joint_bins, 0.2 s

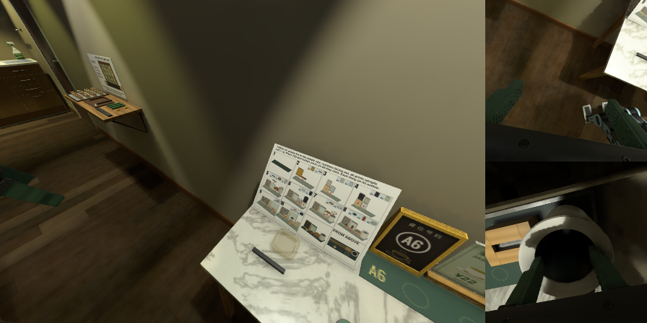R joints 80 79 -72 28 96 -82 -21, 291 -825 149, -2 1 -100, -51 -86 0, 59. L joints 145 99 -92 130 -78 94 -166, 343 423 392, 39 -15 -91, -35 -94 1, 110. Torso joints 461. Base. Camera 164 12 633, 78 9 -62, 12 -99 0

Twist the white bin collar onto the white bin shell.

128 129 128 129 128 128 129 156 128 128 128 128 128 128 128 255 128 128 128 128
